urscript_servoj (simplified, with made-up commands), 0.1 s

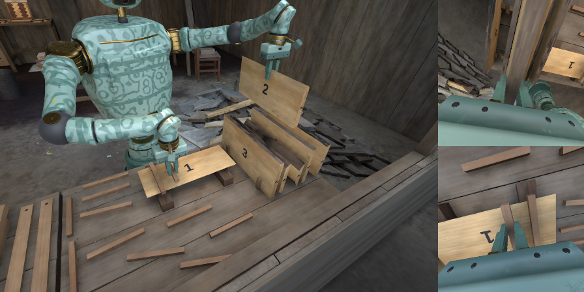R joints 73 33 -80 95 106 -108 115, 482 -154 111, 0 0 -100, -35 -94 0, 15. L joints 106 36 -76 62 144 -143 -117, 579 305 381, 0 -1 -100, -34 -94 1, 20. Torso joints 358. Base. Camera 965 -480 671, -50 61 -61, 76 65 3
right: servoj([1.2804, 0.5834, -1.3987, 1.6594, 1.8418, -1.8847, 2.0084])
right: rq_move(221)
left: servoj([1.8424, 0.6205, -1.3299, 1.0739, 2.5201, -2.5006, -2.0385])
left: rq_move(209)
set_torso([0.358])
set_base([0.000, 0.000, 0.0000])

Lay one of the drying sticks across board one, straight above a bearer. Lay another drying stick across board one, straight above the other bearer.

right: servoj([1.3000, 0.3833, -1.4141, 1.4743, 1.8153, -1.8717, 2.0183])
right: rq_move(255)
left: servoj([1.8489, 0.6202, -1.3339, 1.0735, 2.5289, -2.5054, -2.0339])
left: rq_move(255)
set_base([0.000, 0.000, 0.0002])
